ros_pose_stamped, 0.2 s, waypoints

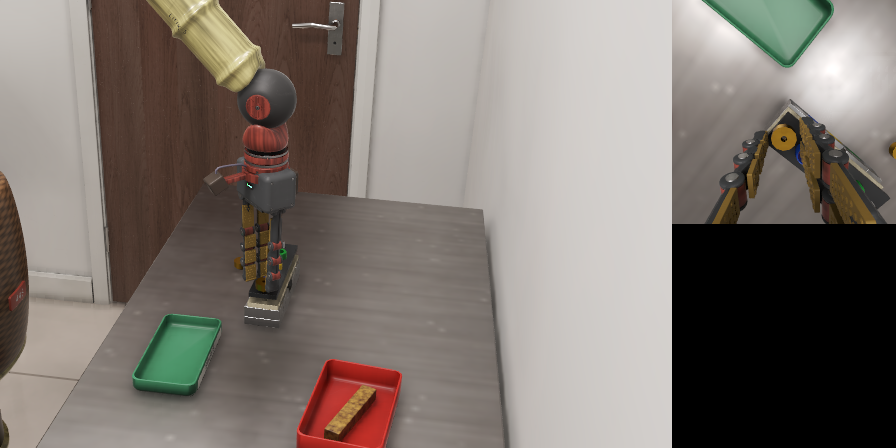R 645 -88 90, 0 0 -100, -64 77 0, 33. Camera 821 -1221 747, -6 89 -45, 99 9 5
pose: {position: {x: 0.6447, y: -0.0882, z: 0.0902}, orientation: {x: -0.339, y: 0.941, z: 0.002, w: 0.002}}
gripper: {position: 0.0334}

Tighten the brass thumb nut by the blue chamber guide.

pose: {position: {x: 0.6441, y: -0.0873, z: 0.0899}, orientation: {x: -0.564, y: 0.826, z: -0.002, w: 0.001}}
